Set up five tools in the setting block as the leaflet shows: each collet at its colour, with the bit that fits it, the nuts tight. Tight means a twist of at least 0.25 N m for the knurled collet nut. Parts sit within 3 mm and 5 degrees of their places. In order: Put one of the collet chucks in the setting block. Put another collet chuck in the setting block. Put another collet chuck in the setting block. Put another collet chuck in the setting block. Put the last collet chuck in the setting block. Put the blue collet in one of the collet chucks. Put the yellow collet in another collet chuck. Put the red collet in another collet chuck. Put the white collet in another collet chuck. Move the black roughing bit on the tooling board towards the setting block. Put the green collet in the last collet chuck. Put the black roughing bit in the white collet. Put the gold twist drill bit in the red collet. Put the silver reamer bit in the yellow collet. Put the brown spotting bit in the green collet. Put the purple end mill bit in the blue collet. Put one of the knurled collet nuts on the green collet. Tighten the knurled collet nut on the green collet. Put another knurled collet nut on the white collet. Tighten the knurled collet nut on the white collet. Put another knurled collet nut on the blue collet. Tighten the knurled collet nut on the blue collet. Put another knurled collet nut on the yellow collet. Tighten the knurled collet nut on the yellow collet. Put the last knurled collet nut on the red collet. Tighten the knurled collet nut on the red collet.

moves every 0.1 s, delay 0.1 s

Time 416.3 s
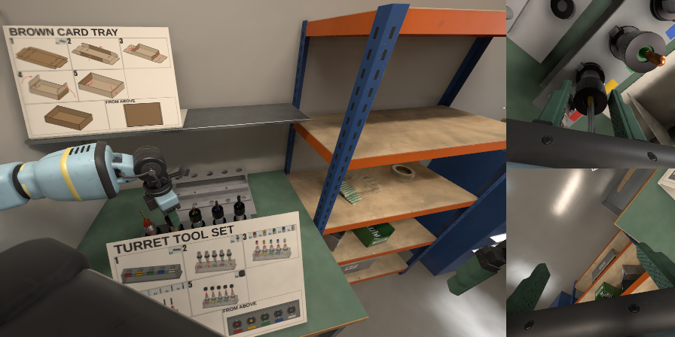C536 R594578272500600500413500550110e643553220 L439618343500600500575500434047e377551297

L500500500500442500500
L500500500500442500500
L500500500500442501500
L500500500500442501500e500497501
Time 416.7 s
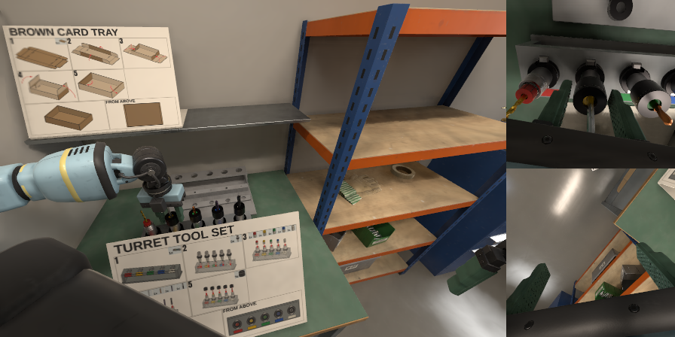C536 R594578272500600500413500550110e643553220 L439618343500600500599500516047e377552297

L500500500500442500500
L500499500500442500500
L500500500500442500500
L500501500500455500460
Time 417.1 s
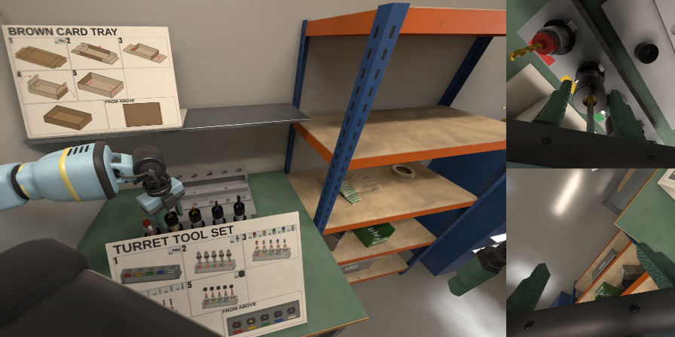C536 R594577271500600500413500550110e643553220 L439617342500600500551500586047e377551297

L500500500500479500460
L500500500500495500460
L500500500500500500490
L500500500500513500490
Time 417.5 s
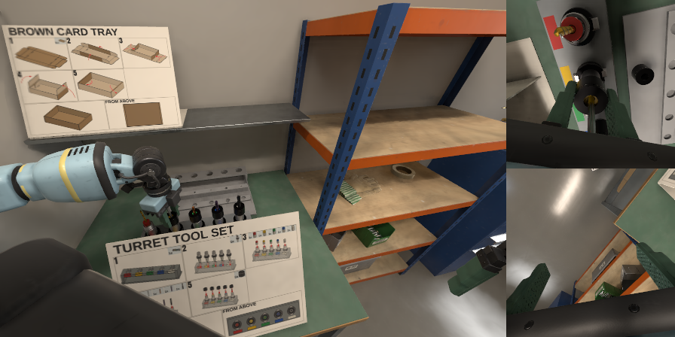C536 R594577271500600500413500550110e643553220 L439618342500600500523500597036e377552297

L500500500500537500490
L500500500500553500500
L500500501500557500500e501497501
L500500501500558500500
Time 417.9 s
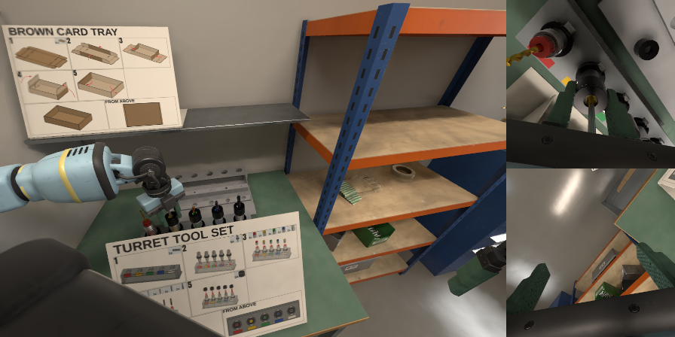C536 R594577271500600500413500550110e643553220 L439618342500600500573500569036e377552297

L500500501500558500500
L500500501500558500500
L501500501500558500500
L501500501501558500500
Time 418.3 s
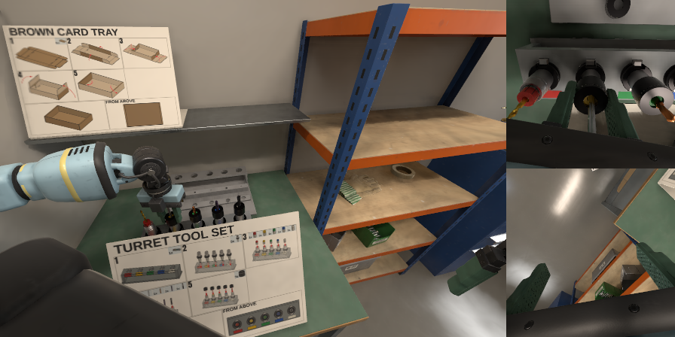C536 R594578271500600500413500550110e643553220 L439618342500600499599500488036e377552297

L501500501501558500500e501497501
L501500501501559500500
L501500501501559500500
L501500501500558499500
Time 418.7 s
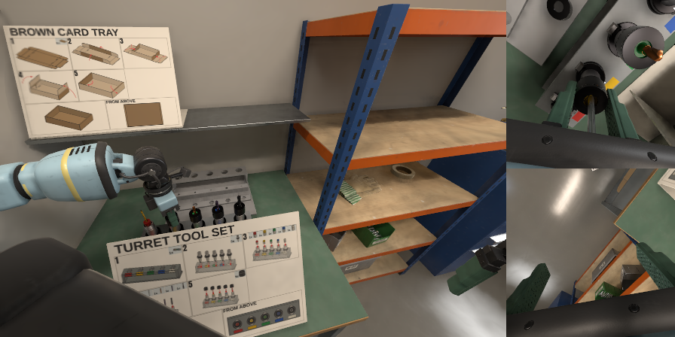C536 R594578272500600500413500550110e643553220 L439618342500600500554500416036e377551298

L501500501500558499500
L501500501501558499500
L501500500501558499500e500497500
L501500500501558500500
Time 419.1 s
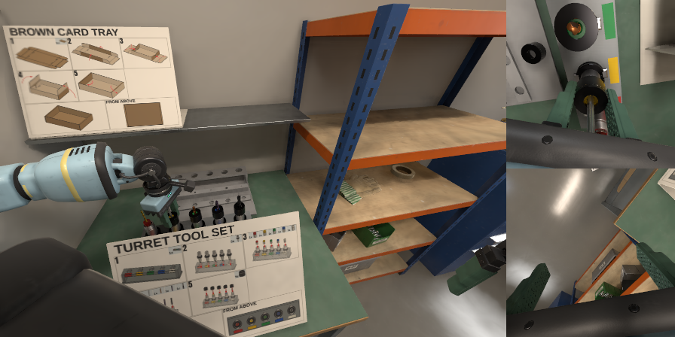C536 R594578272500600500413500550110e643553220 L439618342500600499470499405036e377552297

L501500500501559500500
L501500500500558499500
L501500501500558499500
L501500500500558499500
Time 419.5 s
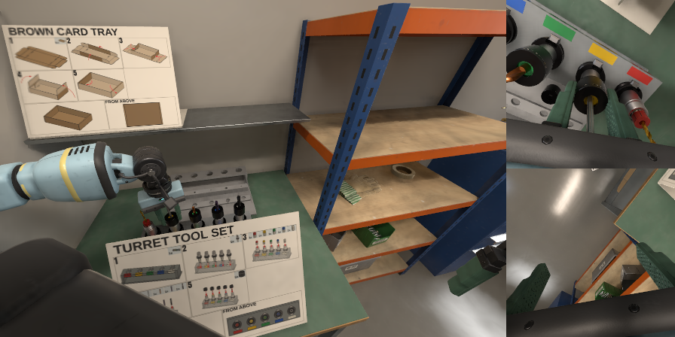C536 R594577271500600500413500550110e643553220 L438618342500600500407499462036e377551297

L501500500500558499500e500497500
L501500500500558499500
L501500500500558499500
L501500500500545499500
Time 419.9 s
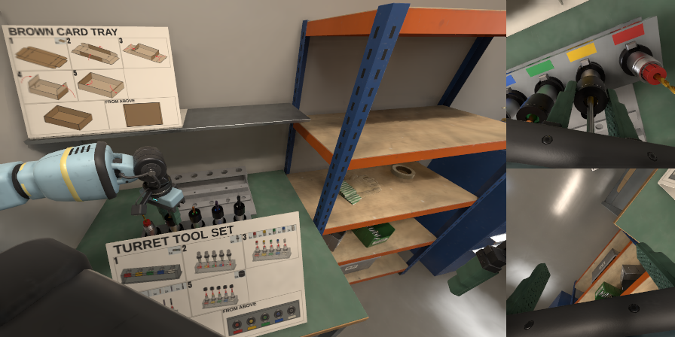C536 R594577271500600500413500550110e643553220 L439618342499600500412499547036e377550297

L501500500500522499500
hold
hold
L501500500500500499511
